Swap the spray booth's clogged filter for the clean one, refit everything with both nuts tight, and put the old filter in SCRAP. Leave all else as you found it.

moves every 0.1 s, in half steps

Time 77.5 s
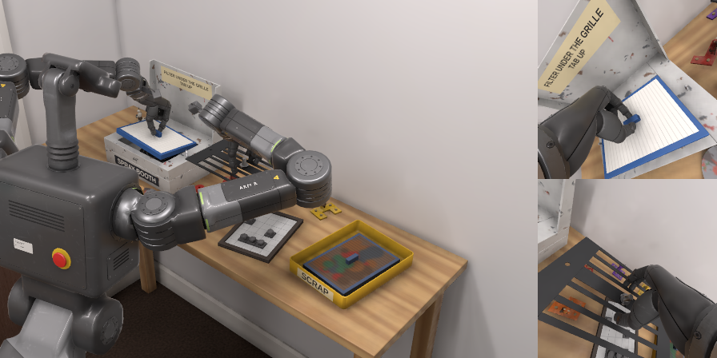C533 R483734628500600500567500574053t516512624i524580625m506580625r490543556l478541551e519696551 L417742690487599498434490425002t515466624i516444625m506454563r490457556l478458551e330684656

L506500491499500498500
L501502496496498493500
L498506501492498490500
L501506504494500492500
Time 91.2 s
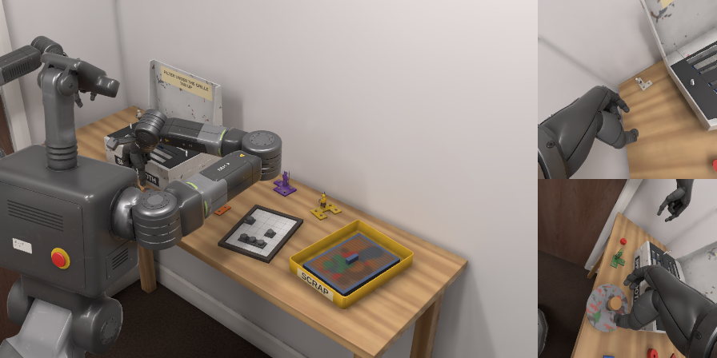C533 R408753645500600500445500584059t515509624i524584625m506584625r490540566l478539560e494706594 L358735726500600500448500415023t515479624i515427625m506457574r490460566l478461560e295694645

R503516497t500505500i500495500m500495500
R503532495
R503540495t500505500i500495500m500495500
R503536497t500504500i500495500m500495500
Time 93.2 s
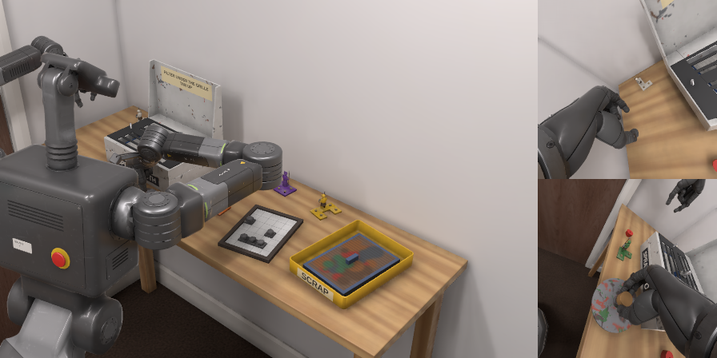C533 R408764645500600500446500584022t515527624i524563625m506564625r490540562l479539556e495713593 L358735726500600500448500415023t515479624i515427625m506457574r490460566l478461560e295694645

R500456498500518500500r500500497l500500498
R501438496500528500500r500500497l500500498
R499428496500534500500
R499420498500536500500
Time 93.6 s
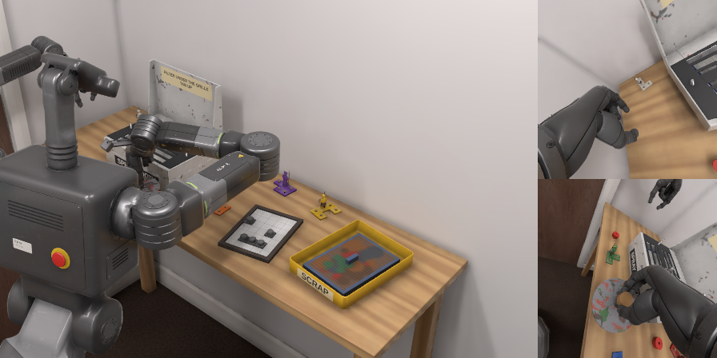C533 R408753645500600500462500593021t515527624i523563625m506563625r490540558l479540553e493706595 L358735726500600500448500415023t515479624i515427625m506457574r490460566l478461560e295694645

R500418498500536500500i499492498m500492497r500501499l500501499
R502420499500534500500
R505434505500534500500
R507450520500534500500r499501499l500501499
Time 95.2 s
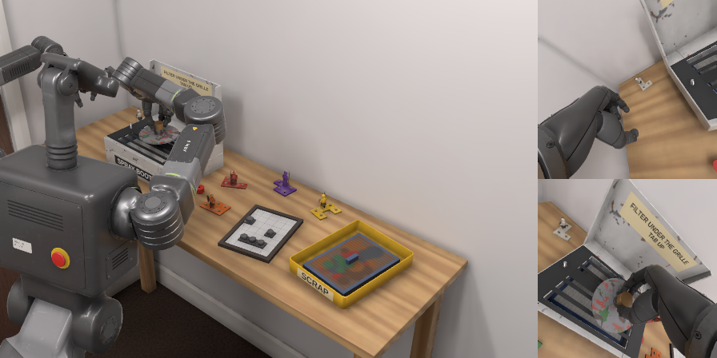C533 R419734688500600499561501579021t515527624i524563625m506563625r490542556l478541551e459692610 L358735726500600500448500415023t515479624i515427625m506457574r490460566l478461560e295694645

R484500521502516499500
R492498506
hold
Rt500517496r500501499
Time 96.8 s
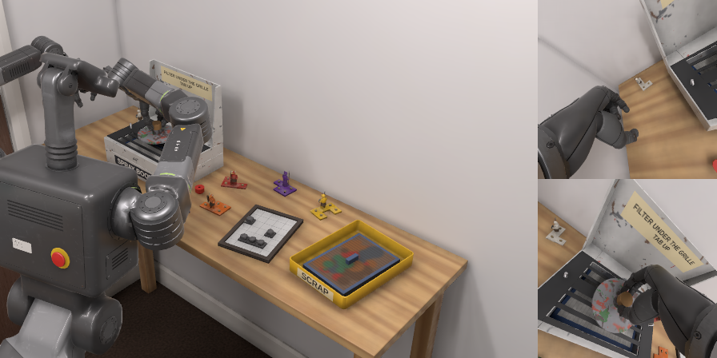C533 R417737691501600500566500575021t514527624i524563625m506563625r490543556l478541551e452694612 L358735726500600500448500415023t515479624i515427625m506457574r490460566l478461560e295694645

R500500494
R501500494
R503502497
R502506499
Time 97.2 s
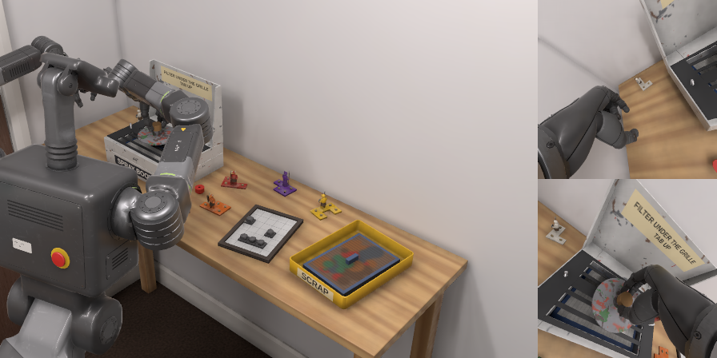C533 R417738691501600500566499575021t514527624i524563625m506563625r490543556l478541551e452694612 L358735726500600500448500415023t515479624i515427625m506457574r490460566l478461560e295694645

R500508498
R501508496t502517495
R501508496
R501508496
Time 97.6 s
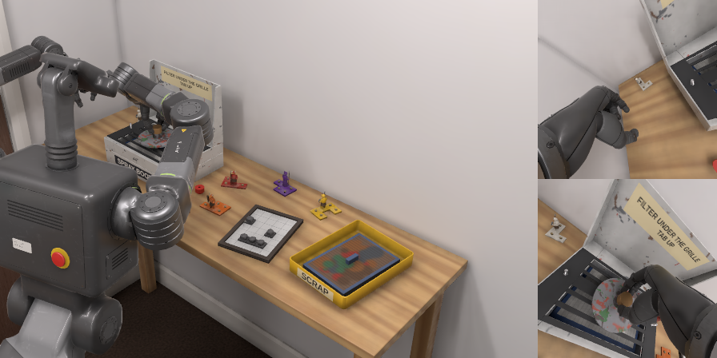C533 R417740691501600500566500575021t515527624i524563625m506563625r490543556l478541551e453695612 L358735726500600500448500415023t515479624i515427625m506457574r490460566l478461560e295694645

R501508496
R501504496
hold
R500498498
hold
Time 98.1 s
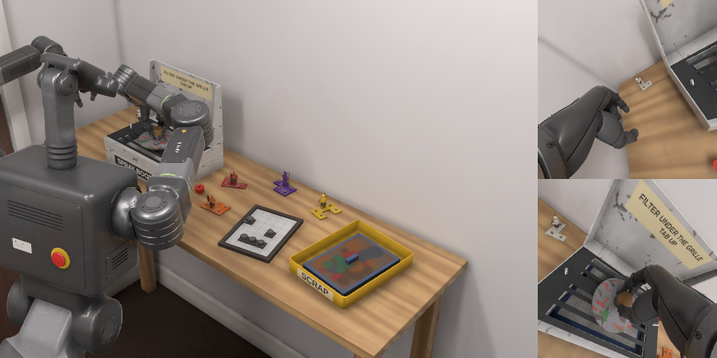C533 R417741691501600500566500575021t515527624i524563625m506563625r490543556l478541551e453696612 L358735726500600500448500415023t515479624i515427625m506457574r490460566l478461560e295694645

hold
R501500496t501509498i499496499m500496499
Rt500499500i500499500m500499500
Ri500501500m500501500
Rt500499500i500502500m500502500
Rt500499500i500503500m500502500
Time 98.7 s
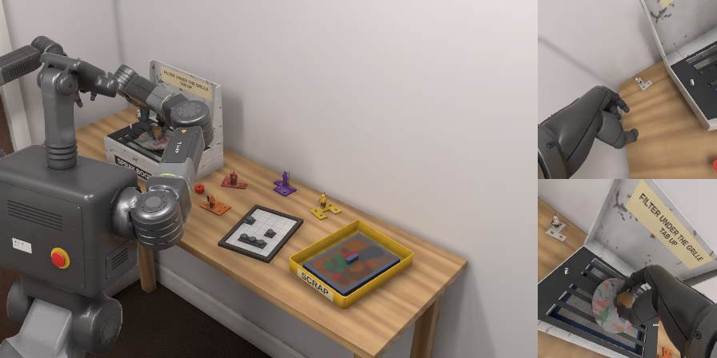C533 R417742691501600500566500575025t515525624i524565625m506565626r490543556l478541551e453696612 L358735726500600500448500415023t515479624i515427625m506457574r490460566l478461560e295694645

Rt500498500i500503500m500503500
Rt500492500i500509500m500509500r500500503l500500502
R501494496t500488500i500513500m500514500r500499503l500499503
R501480496t500488500i500514500m500515500r500498507l501498506
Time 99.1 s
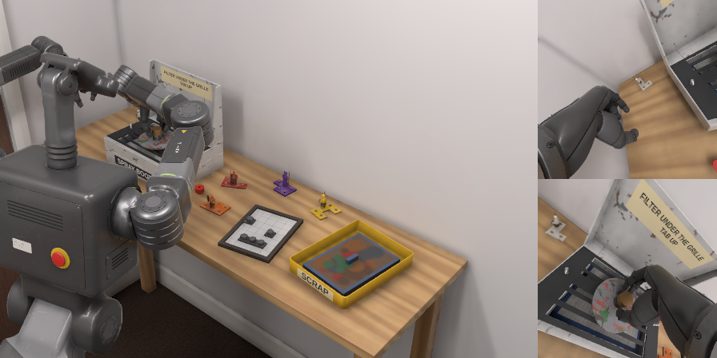C533 R417742691501600500566500575042t515517625i524574626m506574626r490542558l478541553e453696612 L358735726500600500448500415023t515479624i515427625m506457574r490460566l478461560e295694645

R500466498r500499504
R500456498l500500503
R501452496r500500502l500500502
R501458496i500501500
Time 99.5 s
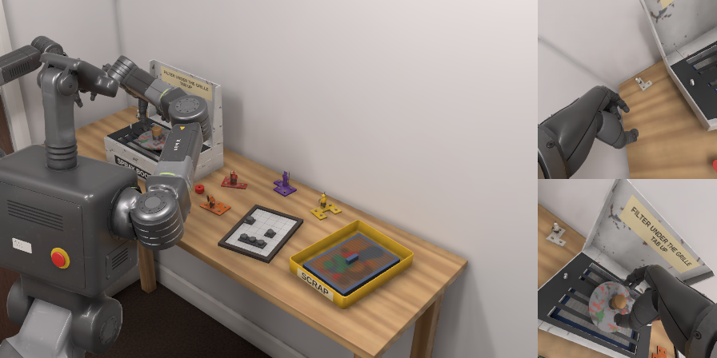C533 R416734691501600500566500575058t515510624i524583625m506584626r490541563l478540558e452692611 L358735726500600500448500415023t515479624i515427625m506457574r490460566l478461560e295694645

R501468496r500500502
R501482496r500500502l500500501
hold
hold
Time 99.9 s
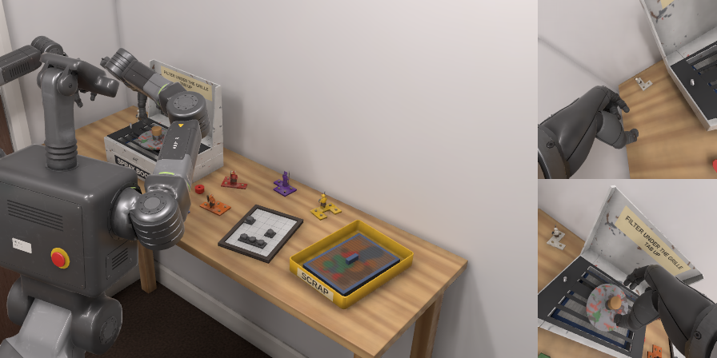C533 R416730691501600500566500575059t515510624i524583625m506584626r490541565l478539559e451690611 L358735726500600500448500415023t515479624i515427625m506457574r490460566l478461560e295694645

hold
Ri500501500m500499499
Rt500495501i498507501m500488496
Rt500487500i495515500m499470480
Rt501482499i494518499m500465463
Rt501484498i494514498m501476460
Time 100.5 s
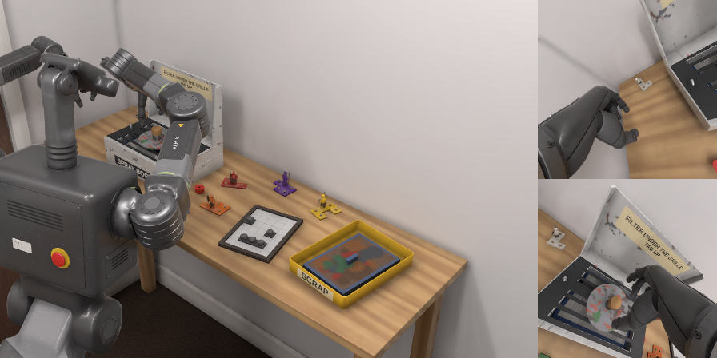C533 R416730691501600500566500575064t515497625i519599626m505553603r490541565l478540559e451690611 L358735726500600500448500415023t515479624i515427625m506457574r490460566l478461560e295694645

hold
hold
Rm500499494
Rm500500496
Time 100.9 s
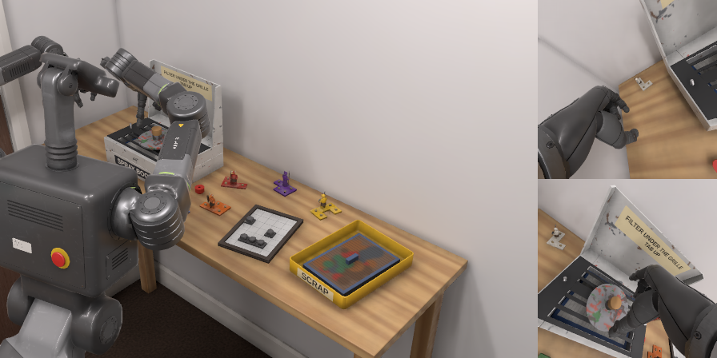C533 R416730691501600500566500575071t515488623i516604624m506543577r490541565l478540559e451690611 L358735726500600500448500415023t515479624i515427625m506457574r490460566l478461560e295694645

R509498490t499505501i499495501m500500497 Lt500507500i500494500
R523502473t499511501i499489501 Lt500509500i500491500
R543506453t500512501i500488501e569508489
R560510435t500513500i500492499 Le502494500
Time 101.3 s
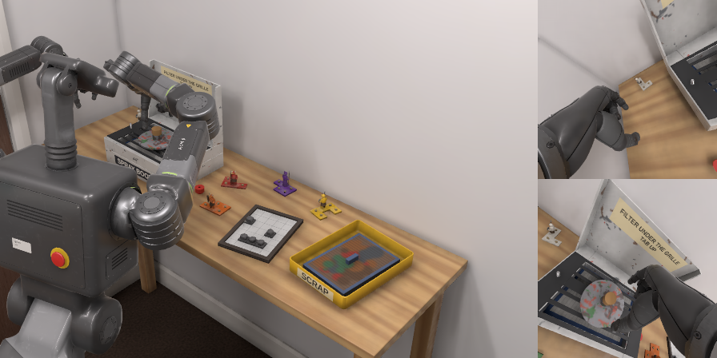C533 R421731686501600500566499575055t515498624i515593626m506543574r490541565l478540559e459690609 L358735726500600499448500415034t515487624i515419625m506457574r490460566l478461560e295694645

R569514423500500502500t500512500i500491499 L503500486
R573514415t500503500i500499500 L504506470502498500500
R574518414t500509500i500492500m500500498r500500499l501500499 L503518447500494500500
R573514415t500504500i500496500m500501500r500499501l501500500 L506522429500490500500
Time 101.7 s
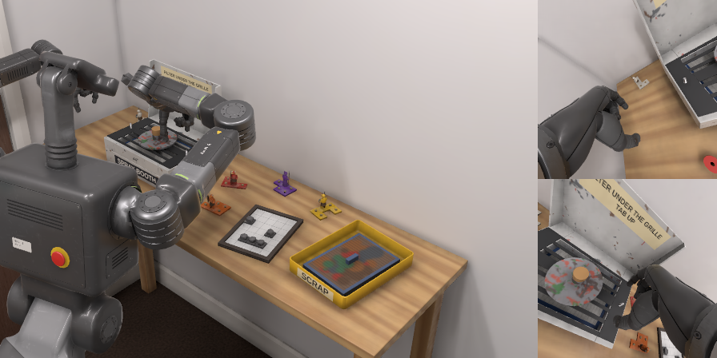C533 R436734670500600501566499575042t515508624i515586626m506543574r490541565l478539559e481691601 L358737721500600500449500414036t515488624i515418625m506457574r490460566l478461560e292694643

R570524421t500505500i500495500m500500499r500499500 L507526415500488500500
R564542428t501500500i500500499m500500501r500500501 L508530405500488500500
R549562446t500499500i500501500 L508530403500488500500
R526580470t500499500i500501500 L510532405498488500500
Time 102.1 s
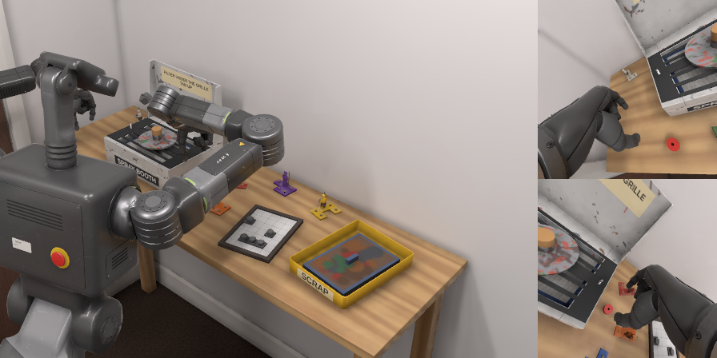C533 R448743656500600501566500575036t515512624i515582625m506544574r490540566l479539559e497696590 L360743702500600501457501410036t515488624i515418625m506457574r490460566l478461560e283697636

R509578488 L509538416498490500500
R501560496e503522503 L505548433498492501500e485510486
R500532498e501526504 L503548455500494502500
R500512498 L504536478
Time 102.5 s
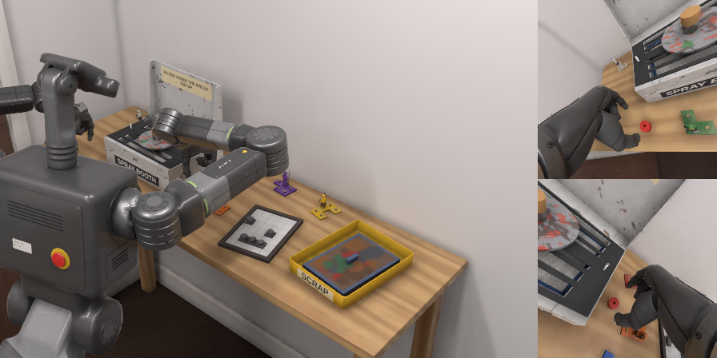C533 R450756655500600500566500575037t515511624i515583625m506544574r490540566l479540559e498702590 L361753689500600500463500407036t515488624i515418625m506457574r490460566l478461560e279700633

L504522493
L500510498
L500500498
hold
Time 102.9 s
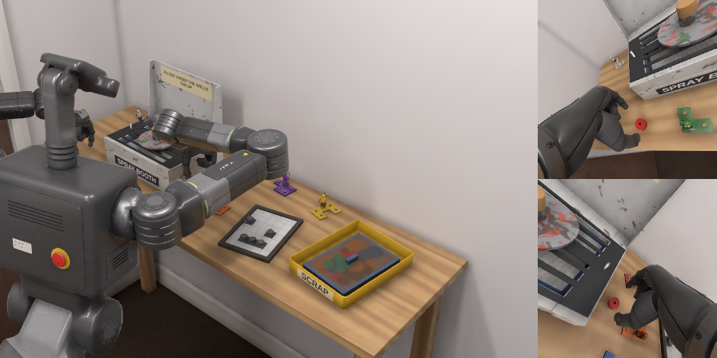C533 R450756655500600500566500575037t515511624i515583625m506544574r490540566l479540559e498703590 L361756688500600500463500407036t515488624i515418625m506457574r490460566l478461560e280701633

hold
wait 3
R500516498t500505500i500495500 L500516498t500494500i500505500
R500536498 L500536500
R500546498i500495500 L498546500i500505500
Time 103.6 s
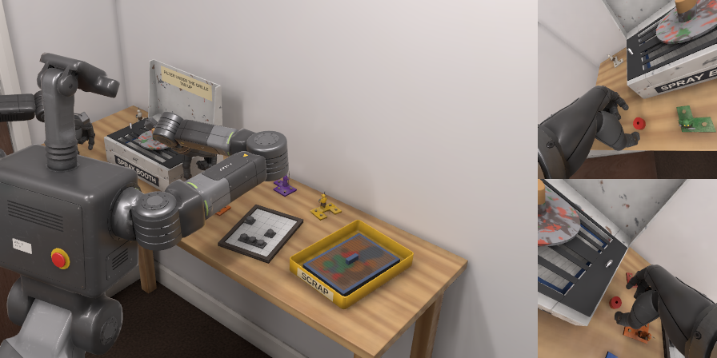C533 R450760655500600500566500575032t515515624i515579625m506544574r490540566l479540559e498705590 L361760688500600500463500407030t515484624i515422625m506457574r490460566l478461560e280702634

R500542498t500504500i500495500 L500540498t500496500i500505500
R501534496t500504500i500495500 L501534496i500505500
R501528496t500504500i500495500 L501528496t500497500i500505500
R502516499t500504500i500495500 L500516498t500497500i500505500
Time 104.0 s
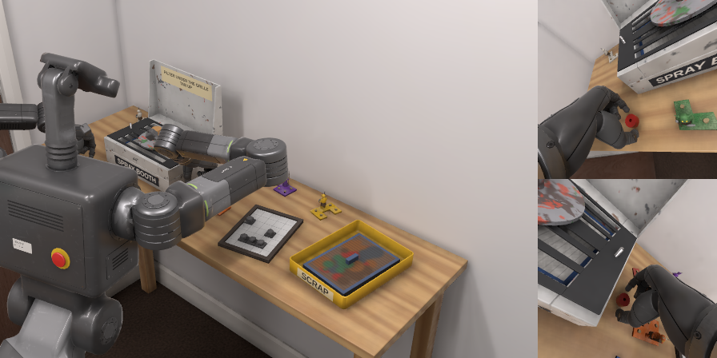C533 R449768655500600500566500575024t515519625i515573625m506544574r490540566l479540559e498709591 L361768688500600500463500407023t515480624i515427625m506457574r490460566l478461560e280704635

Rt500504500i500495500 Lt500497500i500505500
Rt500504500i500495500 Lt500497500i500505500
Rt500505500i500495500 Lt500497500i500505500
Rt500505500i500495500 Lt500497500i500505500
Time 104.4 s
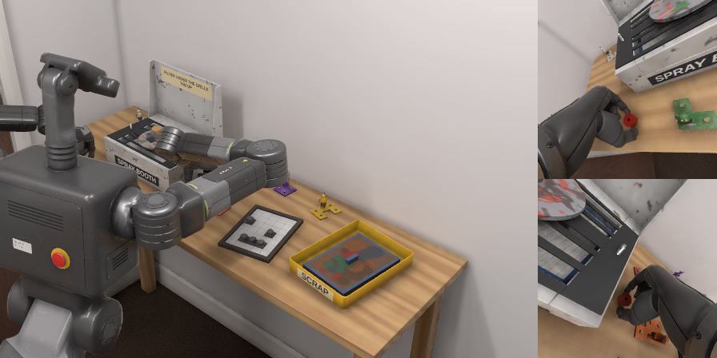C533 R450769655500600500566500575016t515524625i515567625m506544574r490540566l479540559e498710591 L361769688500600500463500407017t515477624i515433625m506457574r490460566l478461560e280704635

Rt500505500i500495500 Lt500497500i500505500
Rt499505500i500495500 Lt499497500i500505500
Rt500503499i500497499 Lt500501500i500501500
Rt500508498i501492498m500500498r500500498l500500499 Lt500495499i501505498m500500499l501500499
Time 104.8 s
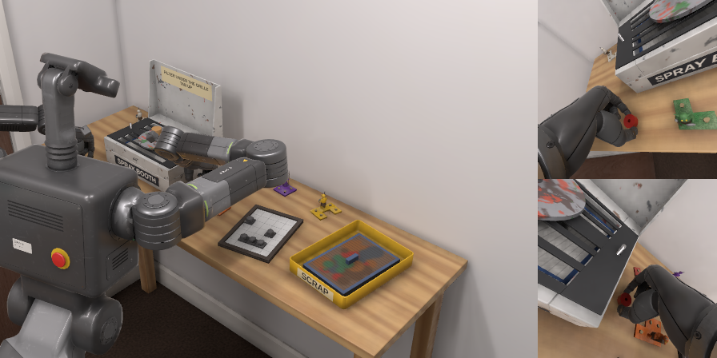C533 R450769655500600500566500575012t515527625i515564626m506544574r490540566l479540559e498710591 L361769688500600500463500407014t515476624i515437626m506457574r490460566l478461560e280704635

Rt501513496i502488496m500500497r500500497l500500497 Lt501490498i501510497m500500497r500500497l501500497
R500496498i502488496m500500497r500500497 L500494498t502487497i502512496
R500484498t501514497i502486496m500500497r500500497l501500497 L500482498500502500500t501487497i502511497m500500497r500500497l501500497
R500466498m500500497r500500497 L500466498500504500500t501487497i502512497m500500497r500500497l501500497
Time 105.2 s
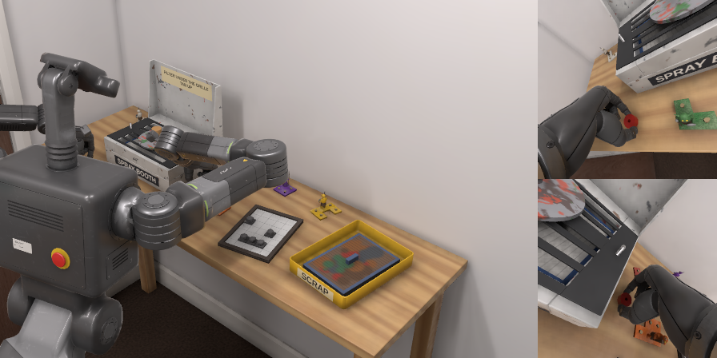C533 R450768655500600500566500575011t515528624i515563625m506544571r490540563l479540556e498710591 L361768688500600500463500407012t515474624i516438625m507456571r490460563l479461557e280704634

R501446496m500500497r500500497l500500498 L501446496500508500500m500500497
R499428496t502514496m500500497r500500497l500500498 L501430496500510500500m500500497r500500497l500500498e490482489
R499412498 L500410498500512500500e492478490
R498404501m500500497r500501497l500501498e498470500 L504402501500514500500m500500497r500499497l500499498e499476496
